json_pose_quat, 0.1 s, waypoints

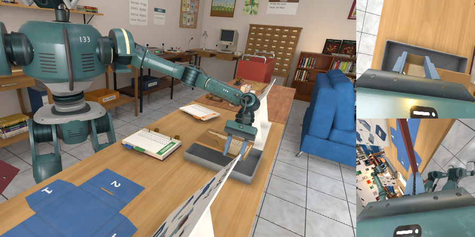R 351 -309 156, 26 72 -64, -21 -61 -77, 3. L 531 480 71, 24 -44 -87, -87 -49 1, 43. Base. Camera 1000 -57 493, -78 48 -40, 49 87 8
{"right": {"position": [0.351, -0.309, 0.156], "rotation": [0.417, -0.893, 0.153, -0.077], "gripper": 0.003}, "left": {"position": [0.531, 0.480, 0.071], "rotation": [0.135, 0.836, -0.484, 0.221], "gripper": 0.043}, "base": [0.000, 0.000, 0.000]}

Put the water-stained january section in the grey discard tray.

{"right": {"position": [0.352, -0.309, 0.156], "rotation": [0.418, -0.892, 0.152, -0.078], "gripper": 0.000}, "left": {"position": [0.532, 0.478, 0.060], "rotation": [0.136, 0.837, -0.484, 0.218], "gripper": 0.033}}
